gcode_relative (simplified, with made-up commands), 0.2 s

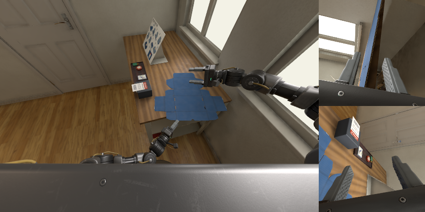R 611 -184 1056, 38 89 -27, 14 24 96, 70. L 429 -116 800, 78 -63 0, 0 -1 -100, 40. Base. Head 0 56. Camera 121 1 1468, 56 0 -83, 0 -100 0

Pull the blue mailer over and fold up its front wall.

T1 G91 G1 X-0.3 Y0.2 Z-0.6
T2 G91 G1 X14.1 Y-11.5 Z0.0
